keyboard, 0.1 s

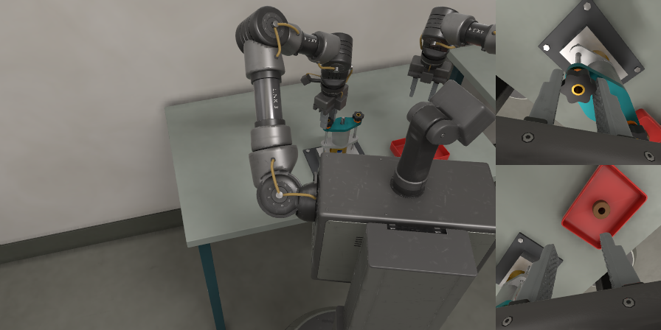R 510 940 1123, 0 100 0, 91 0 -42, 46. L 213 979 1054, 0 100 0, 68 0 73, 33. Base. Camera 1172, -3 74 67, 100 4 0

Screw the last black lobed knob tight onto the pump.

L> w1 z13
